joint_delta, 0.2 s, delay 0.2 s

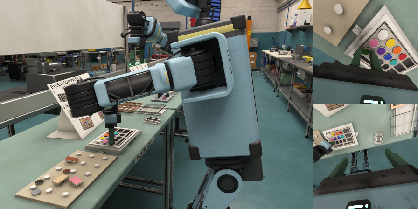R joints 109 40 -66 110 -74 115 -105, 389 -187 356, 0 0 -100, 0 -100 0, 110. L joints 87 29 -95 106 74 -82 109, 402 95 47, 0 0 -100, 51 -86 0, 25. Torso joints 500. Base. Camera -89 964 467, 30 -92 -26, -95 -31 0

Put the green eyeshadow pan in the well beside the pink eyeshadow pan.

L490496496493490507504498
